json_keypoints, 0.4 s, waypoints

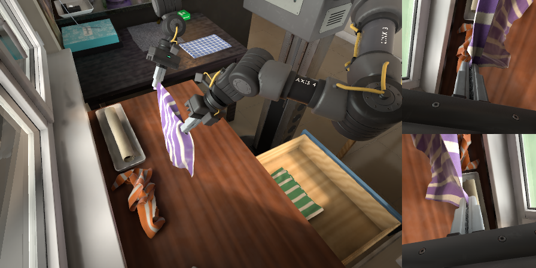R 586 -69 1101, 58 31 -76, 80 -3 60, 2. L 594 179 1100, 57 -29 -77, -80 3 -60, 3. Camera 783 602 1606, -32 -57 -76, -86 51 -1
{"right": {"points": [517.2, -106.3, 1191.9, 577.6, -68.6, 1094.7, 595.1, -69.2, 1107.8]}, "left": {"points": [525.7, 214.0, 1192.8, 584.6, 179.4, 1093.5, 602.8, 178.8, 1107.1]}}

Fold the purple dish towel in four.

{"right": {"points": [478.7, -103.3, 1157.0, 542.9, -68.2, 1061.3, 558.6, -68.8, 1073.7]}, "left": {"points": [487.1, 210.8, 1157.9, 548.1, 179.3, 1058.7, 568.3, 178.6, 1074.7]}}
